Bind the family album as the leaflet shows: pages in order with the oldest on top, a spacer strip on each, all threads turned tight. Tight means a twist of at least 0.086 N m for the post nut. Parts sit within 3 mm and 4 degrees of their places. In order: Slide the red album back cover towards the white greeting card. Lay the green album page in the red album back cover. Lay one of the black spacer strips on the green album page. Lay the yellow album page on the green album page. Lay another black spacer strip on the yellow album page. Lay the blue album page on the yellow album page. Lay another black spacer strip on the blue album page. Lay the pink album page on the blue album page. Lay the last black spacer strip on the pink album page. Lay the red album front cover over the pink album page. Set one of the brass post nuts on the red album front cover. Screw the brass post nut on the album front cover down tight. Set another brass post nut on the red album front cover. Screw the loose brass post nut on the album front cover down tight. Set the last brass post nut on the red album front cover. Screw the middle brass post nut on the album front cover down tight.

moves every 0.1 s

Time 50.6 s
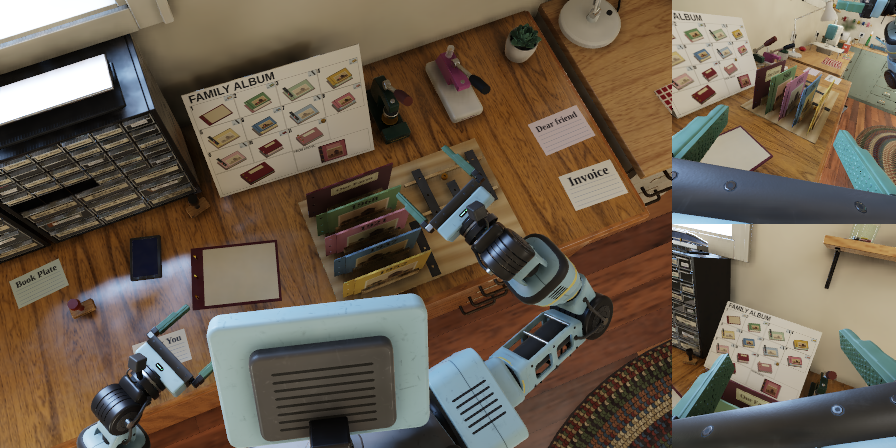C571 R540755361437509577568460561110e626806304 L437795295568518571572502430110e388838200

R500500500500500500460 L500500500500500500470
R503504503499497499460 L499503502499501503500
R507509508497493498460 L497508506497503507500
R511516514494489497460 L495513511494505510500
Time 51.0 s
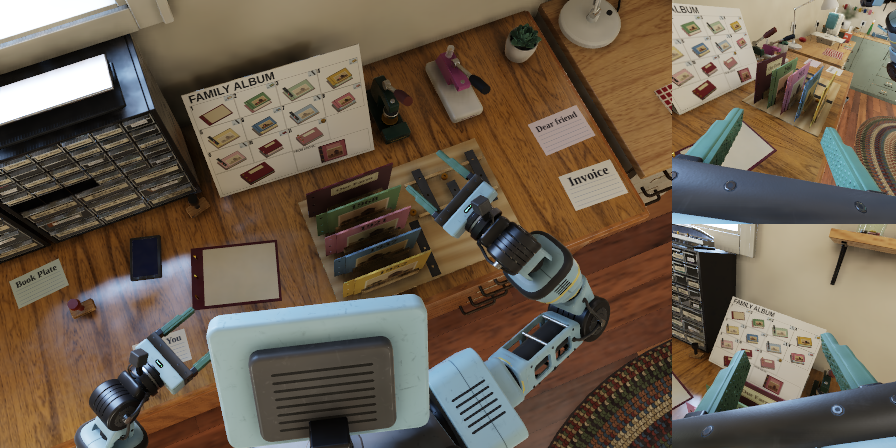C571 R542758363432513572563461567067e626809304 L436798296569525568569504428080e386836201

R514520517493485496460 L493517514493506513500
R515521518493484496466 L492518514492507515500
R516521518492483496500 L491519514492507516500
R517522517492483495500 L491519514492507516500
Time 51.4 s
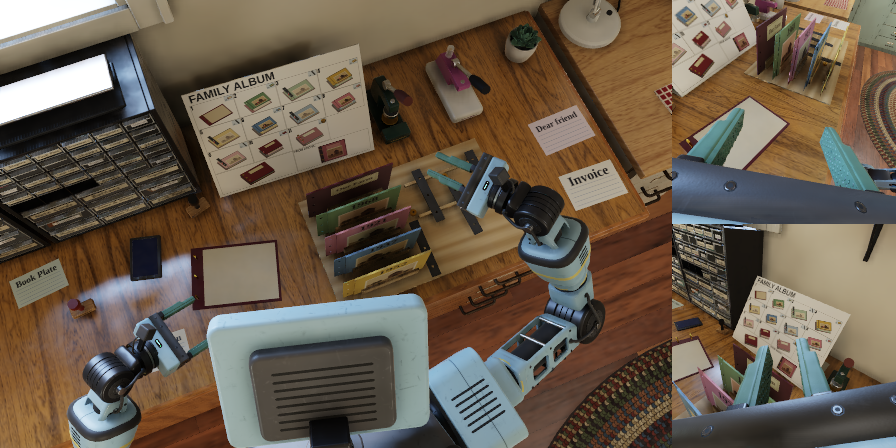C571 R549767371418525551542467584026e625813303 L433806303567547557560510421080e383829211

R517522517492483495500 L491519514492507516500
R517521517493484496500 L491518514492507516500
R517522517493484496500 L490518514492507516500
R515521515493484496500 L491517513492506515500
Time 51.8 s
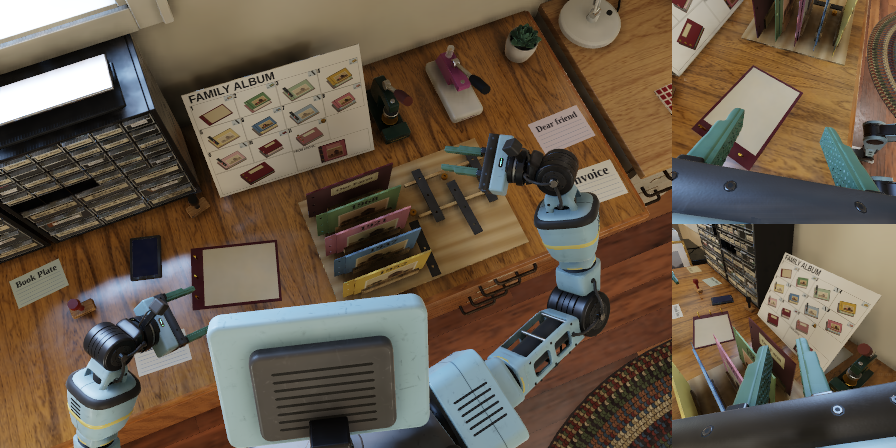C571 R556777378410534526518475595026e625807306 L429813309559568543548513413080e383821221

R511520513493485496500 L492515512493505514500
R508518511494487496500 L492513510494505512500
R505515508496491497500 L494510508495504510500
R504512505497494498500 L495507506497503507500
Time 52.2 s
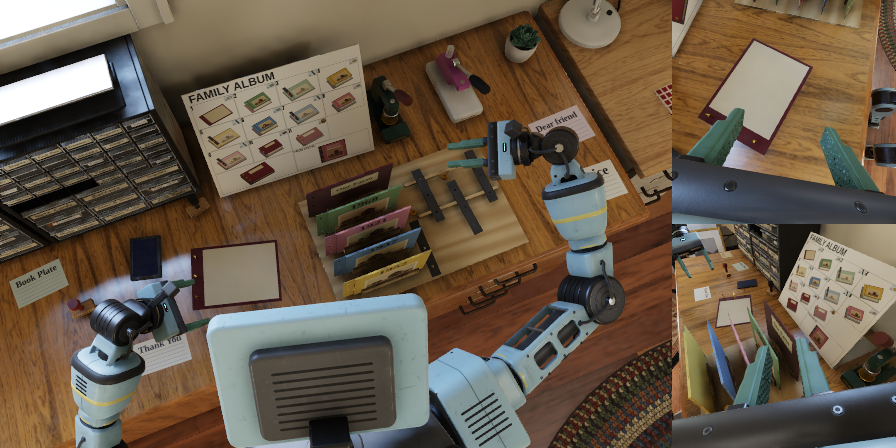C571 R559784382409540508500482598026e626792308 L426819313550580533540513409080e384816229

R503512503497495498500 L496505505498502505500
R501511503498495498500 L497506504497502505500
R498512504497495498500 L497505505497502506500
R497513504497494498500e485510514 L496506506497503506500
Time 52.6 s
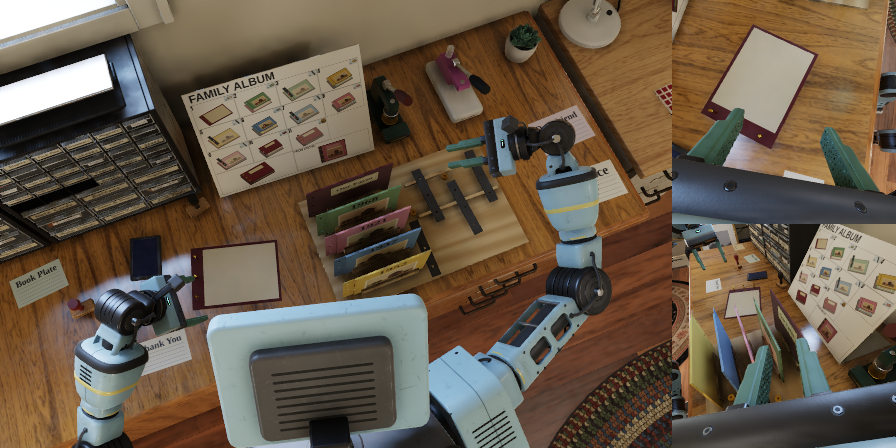C571 R559788383409542499492486599026e622795313 L425821315544585528535512407080e385813233

R490524502495490497500 L493510508496504509500
R482536500494486496500 L490515512494506514500
R473543498493486496500 L489517514492507516500
R470542496494487496500 L489516514492507516500e510480523
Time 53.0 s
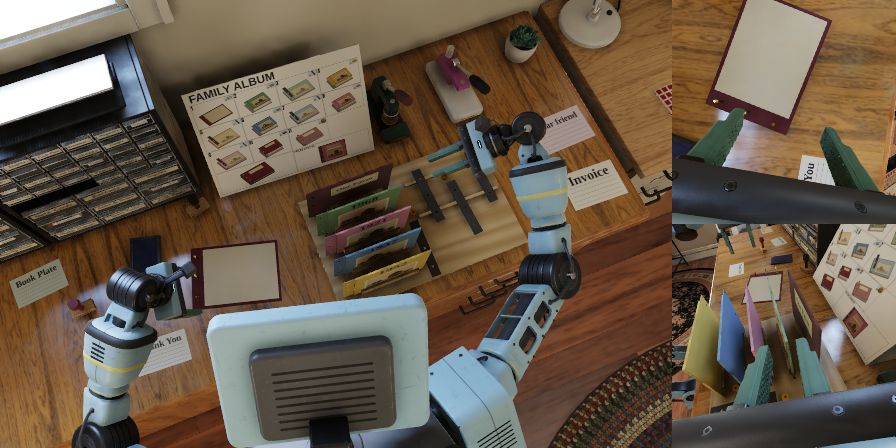C571 R552801384413545481475494597026e611802322 L421826319531593518526510404080e388808241

R474535495496490497500 L489515514492507516500e510477521
R480527496497493498500 L488515514492507516500e513480522
R491523498498496499500 L489518514492507516500
R500522500 L489521513493506515500
